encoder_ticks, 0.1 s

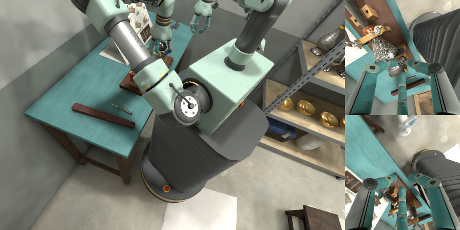R joints 110 66 -88 119 -120 131 48, 385 -338 1030, 0 0 -100, -76 65 0, 28, tips 0 -22 147, 19 11 147, -19 11 147. L joints 121 10 -102 112 -89 88 -85, 364 -23 1013, 0 0 -100, -89 -45 0, 28, tips 0 22 146, 19 -11 147, -19 -11 147. Torso joints 307. Base. Camera -83 478 1522, 27 -50 -83, -71 -68 18
3301,2801,1052,3403,677,3538,2592,28,0,-22,147,19,11,147,-19,11,147,3430,2161,882,3322,1041,3046,1086,28,0,22,146,19,-11,147,-19,-11,147,307,0,0,2048

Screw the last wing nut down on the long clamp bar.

3301,2801,1052,3403,677,3538,2592,28,0,-21,146,18,10,146,-19,11,147,3430,2162,881,3322,1041,3044,1515,28,0,21,146,19,-11,147,-20,-11,146,307,0,0,2048
